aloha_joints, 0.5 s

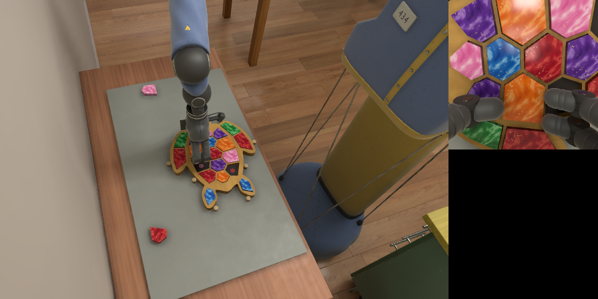R joints 92 35 -115 112 -66 -7 85, 664 -147 904, 0 3 -100, 18 98 3, 41, tips 0 -32 159, 15 31 160, -15 31 160. Torso joints 824. Camera 886 384 1813, -28 -46 -84, -91 42 8
[1.609, 0.618, -2.005, 1.954, -1.143, -0.122, 1.478, 0.27, 0.000, -0.032, 0.159, 0.015, 0.031, 0.160, -0.015, 0.031, 0.160, 0.824]

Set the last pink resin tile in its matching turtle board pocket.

[1.648, 0.747, -2.004, 1.961, -1.161, -0.098, 1.714, 0.33, 0.000, -0.036, 0.160, 0.015, 0.035, 0.162, -0.015, 0.036, 0.161, 0.818]
